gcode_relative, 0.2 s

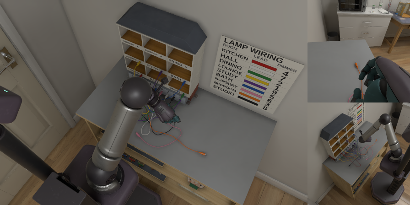R 485 -87 173, 43 -25 -86, -51 -86 0, 10, tips 17 29 106, 17 65 108, 6 44 74, -10 40 66, -22 39 59. Base. Camera -88 -370 1327, 43 30 -85, 51 -86 -5

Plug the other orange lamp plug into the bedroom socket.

G91 G1 X-16.7 Y-43.0 Z-31.1 A0.0 B-0.1 C-7.6 S10.2
